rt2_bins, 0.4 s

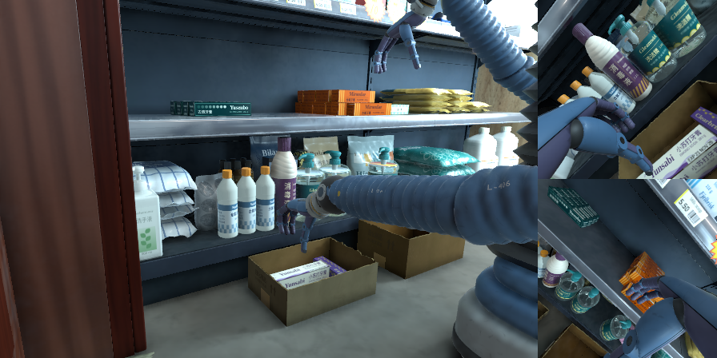R 632 -16 628, 0 0 -100, 100 0 0, 116, tips 15 -27 139, 23 111 142, 6 111 142, -11 112 137. L 627 327 162, 33 0 -94, -94 1 -33, 57, tips 15 -5 145, 22 -76 142, 6 -79 141, -10 -83 137. Camera -87 844 530, 84 -50 -22, -51 -86 1

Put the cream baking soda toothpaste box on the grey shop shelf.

0 128 128 128 128 128 128 0 128 128 128 128 128 128 128 128 128 128 128 128 129 127 112 128 128 128 108 128 128 128 128 128 128 128 128 128 128 128 128
